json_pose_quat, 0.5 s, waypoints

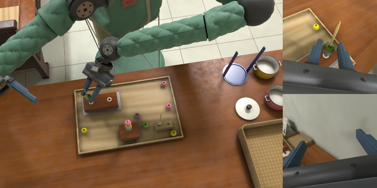R 561 -607 489, 93 37 -7, 38 -92 14, 110. L 424 -420 109, 25 -75 -62, -95 -31 0, 33. Camera 886 -469 1048, -34 22 -91, 56 83 -1
{"right": {"position": [0.561, -0.607, 0.489], "rotation": [0.081, -0.707, -0.189, -0.677], "gripper": 0.110}, "left": {"position": [0.424, -0.420, 0.109], "rotation": [0.255, 0.727, -0.529, 0.355], "gripper": 0.033}}

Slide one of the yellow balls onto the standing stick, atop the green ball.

{"right": {"position": [0.561, -0.607, 0.488]}, "left": {"position": [0.424, -0.403, 0.118], "rotation": [0.257, 0.720, -0.543, 0.346]}}
